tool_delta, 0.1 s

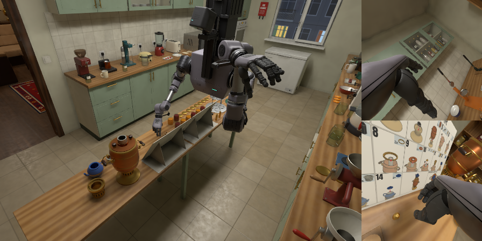R -146 1032 1336, -1 100 0, -9 0 -100, 28, tips 15 25 124, 22 69 125, 5 69 125, -11 40 66, -27 38 60. L 255 249 567, 35 69 -63, -8 69 71, 96, tips 15 12 123, 26 -105 124, 5 -106 125, -16 -106 122, -40 -102 103. Base. Camera 1117, 2 55 83, 100 -4 0

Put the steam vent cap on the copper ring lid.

R521481523500501486501t500500500i500500500m500500500r500500499l500500500 L500500500 B500500500
